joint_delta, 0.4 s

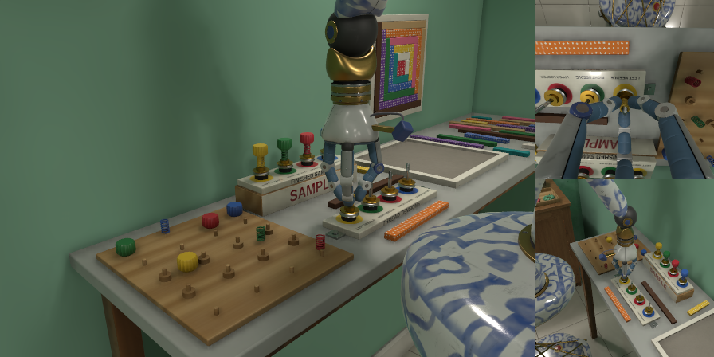R joints -11 23 -13 126 9 32 -80, 422 -4 55, -1 -1 -100, 32 95 -1, 12, tips 0 -14 146, 12 7 147, -13 7 147. Torso joints 529. Base. Camera -80 468 314, 80 -51 -32, -54 -84 -4

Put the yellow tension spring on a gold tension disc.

R500500500501500498500511t500494500i506503500m495503500 B500500500
